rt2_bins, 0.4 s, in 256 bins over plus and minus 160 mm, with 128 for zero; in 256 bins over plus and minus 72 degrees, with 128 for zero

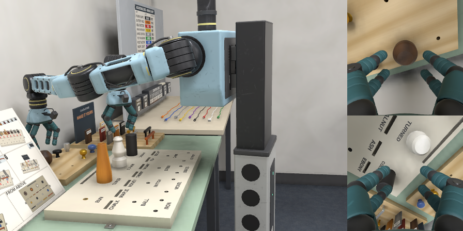R 354 84 955, 0 -1 -100, 68 74 0, 47, tips 19 -31 131, 19 32 131, -19 31 131, -19 -31 131. L 624 182 900, 0 0 -100, 20 98 0, 56, tips 19 36 131, 19 -36 131, -19 -36 131, -19 36 131. Base. Camera -294 1181 1238, 37 -91 -19, -93 -37 -4

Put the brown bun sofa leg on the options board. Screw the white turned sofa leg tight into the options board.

0 117 159 131 128 128 172 147 128 128 128 128 128 128 128 128 128 128 128 128 128 128 128 128 128 128 128 128 128 128 128 128 128 128 128 128 128 128 128 128 128 128
